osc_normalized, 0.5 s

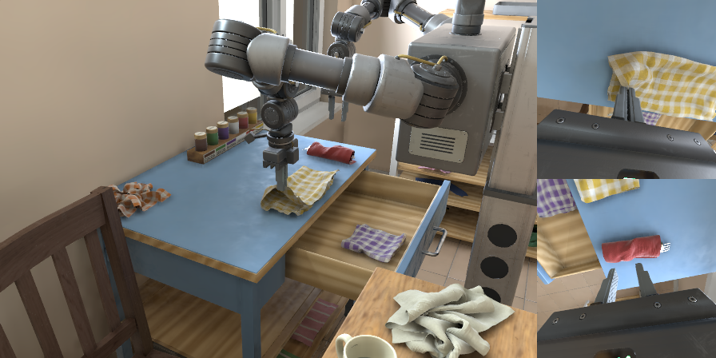R 433 -218 911, 0 0 -100, 100 0 0, 32. L 424 183 832, -1 -6 -100, 0 -100 6, 2. Base. Camera -115 1179 1385, 46 -78 -43, -87 -50 -1

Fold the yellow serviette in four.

[0.000, 0.000, 0.000, 0.000, 0.000, 0.000, 0.41, 0.012, 0.137, -0.197, 0.007, -0.012, 0.012, 1.00, 0.000, 0.000, 0.000]
